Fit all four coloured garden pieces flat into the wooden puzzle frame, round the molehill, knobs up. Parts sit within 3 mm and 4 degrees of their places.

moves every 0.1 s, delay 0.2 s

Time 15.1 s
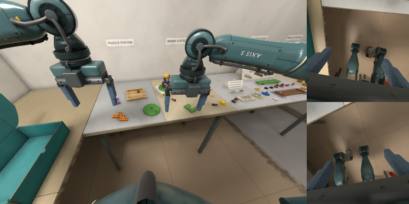C538 R525562321500600499600500506110e597516299 L451549314500600500600500506110e388506277

hold
B502499501
B507495503
B515490507
B523485511
B530480514
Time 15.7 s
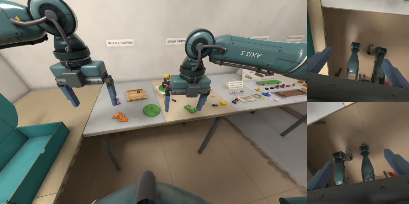C538 R525562321500600500600500506110e597516298 L452549314500600500600500506110e388506277

B536475517
B541472519
B547469522
B551467524
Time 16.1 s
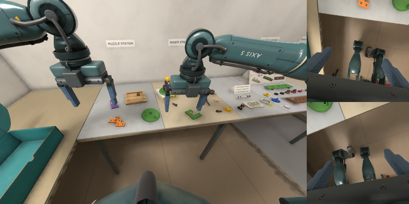C538 R525562321500600500600500506110e596516296 L451549314500600500600500506110e387506276

B554465526
B556463526
B557462526
B557462526
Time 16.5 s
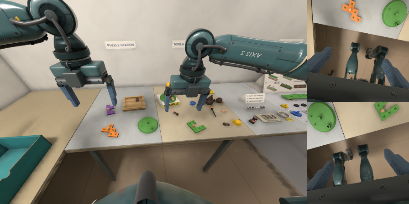C538 R525562321500600500600500506110e596516295 L451549314500600500600500506110e386506275

B555464526
B553465525
B550467524
B546470522
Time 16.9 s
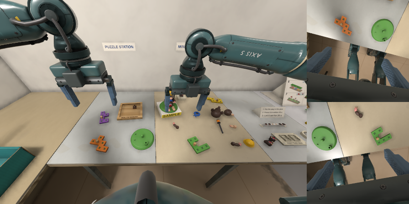C538 R525562321500600499600500506110e596516295 L451549314500600500600500506110e386506275

B541473520
B535477517
B529481513
B522485510
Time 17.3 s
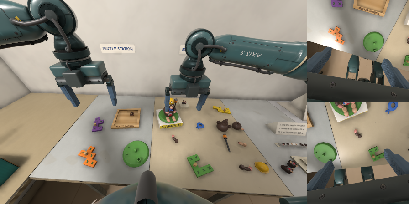C538 R525562321500600499600500506110e596516296 L451549314500600499600500506110e387506276

B514490507
B506496503
hold
hold
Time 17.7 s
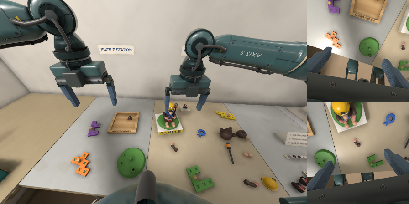C538 R525562321500600499600501506110e597516298 L451549314500600499600500506110e387506277

hold
hold
hold
L490501506500496500460
L480501513500493500460
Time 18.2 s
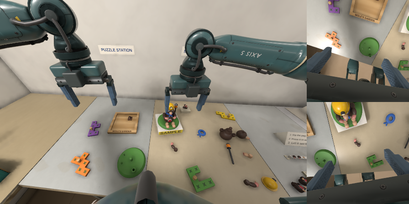C538 R525562321500600499600500506110e597516299 L451549314500600500600500506110e388506277

L471503519500489500460
L466506522500487500460
L461511524500485500460
L459517526501485500460
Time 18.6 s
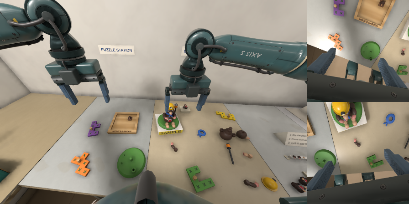C538 R525562321500600499600500506110e597516299 L445550319500600500599500515089e385508275

L460524526501485500460e490512493
L463530524500486500500
L467537522500488500500
L471543519500489500500
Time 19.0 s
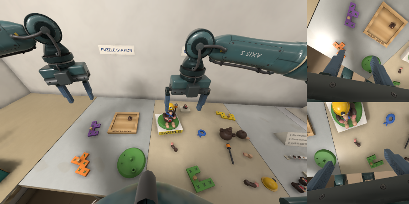C538 R525562321500600500600500506110e597516299 L428557329500600500593500536053e380514272

L476549515501491500500
L482552512501493500500
L487555510501495500500e499516504
L490556507500496500500
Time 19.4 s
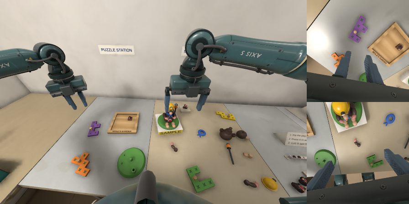C538 R525562321500600500600500506110e597516299 L415574336501600499587500550031e378521272

L494549504
L497541502500499500500
L500529502501499500500
L500520501
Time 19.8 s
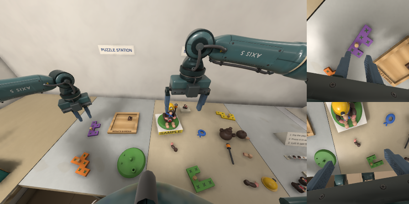C538 R525562321500600499600500506110e597516299 L411597339500600499583500555031e378528274

L500510500
hold
hold
hold
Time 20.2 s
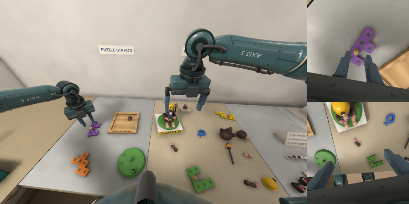C538 R525562321500600499600500506110e597516299 L411606340500600500583500556031e378532275

L499511499
L498522497
L498526497
L500520499
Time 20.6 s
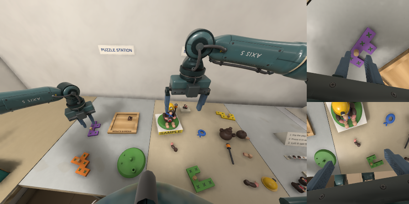C538 R525562321500600499600500506110e597516299 L410609339500600500583500556031e378532275

L501511499
L500503500
hold
hold
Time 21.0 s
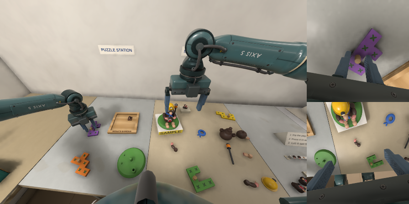C538 R525562321500600499600500506110e597516299 L410616339500600500583500556031e378536276

L500500500500500501469
hold
hold
hold
hold
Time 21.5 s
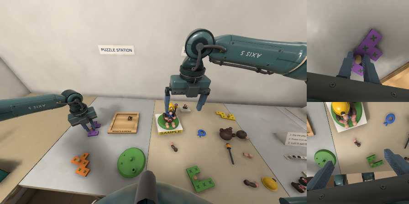C538 R525562321500600499600500506110e597516299 L410616339499600500583500556018e378536276

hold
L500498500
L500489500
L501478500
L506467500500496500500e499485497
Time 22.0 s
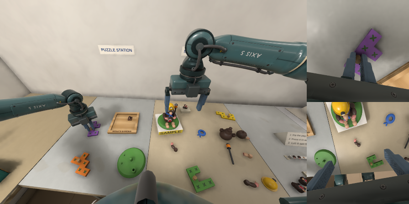C538 R525562321500600499600500506110e597516299 L410616339499600500583501556012e378535276

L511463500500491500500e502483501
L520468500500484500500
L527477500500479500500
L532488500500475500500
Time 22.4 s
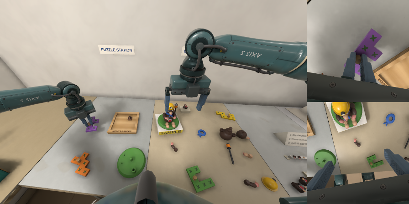C538 R525562321500600499600500506110e597516299 L412604339499600500580500561012e378530275

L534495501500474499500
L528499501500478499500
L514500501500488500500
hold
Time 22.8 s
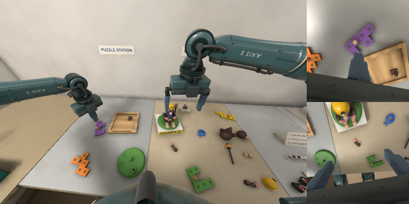C538 R525562321500600499600500506110e597516299 L425597339499600501555500583000e382527280

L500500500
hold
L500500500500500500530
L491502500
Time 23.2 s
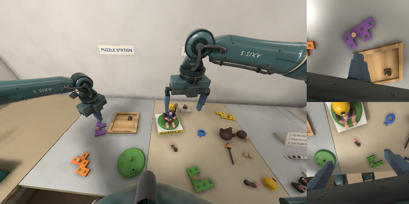C538 R525562321500600499600500506110e597516299 L428597339499600500546500589000e384527281

L481505500
L476514499500499499500
L479524499
L486526499
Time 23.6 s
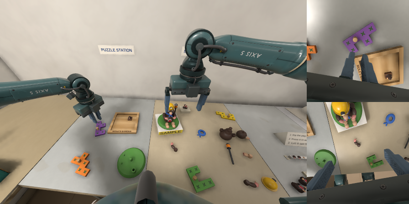C538 R525562321500600499600500506110e597516299 L424599339499600501546500589020e382528280

L494520500
L499512500
hold
hold
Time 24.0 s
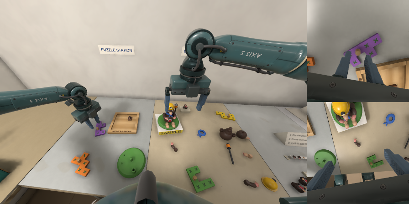C538 R525562321500600499600500506110e597516299 L419608339500600500545500589030e380532278

hold
L500509500
L500517500499500499500
L500520500
L500515501
